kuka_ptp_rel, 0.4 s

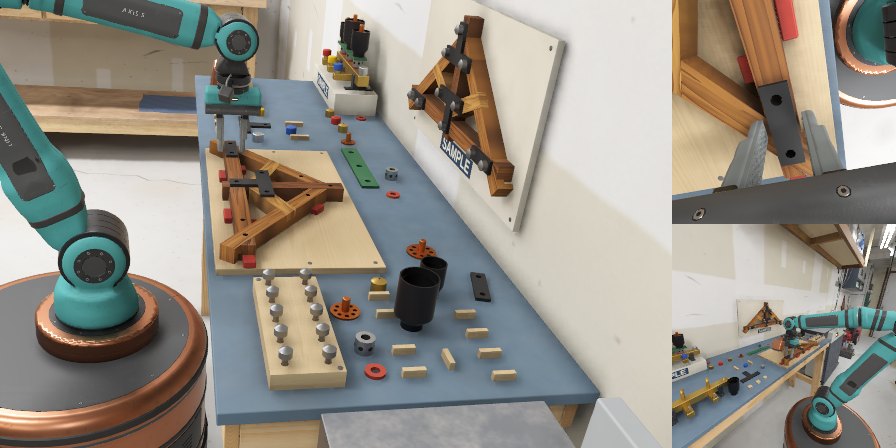R joints 7 -31 134 0 77 -84, 340 -33 52, 0 0 -100, -98 22 0, 33. Base. Camera -62 -1352 560, 41 80 -44, 91 -40 10

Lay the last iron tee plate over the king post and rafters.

PTP_REL {A1 -0.03, A2 -0.10, A3 -0.60, A4 -0.01, A5 0.72, A6 0.04}
GRIP(38.1)
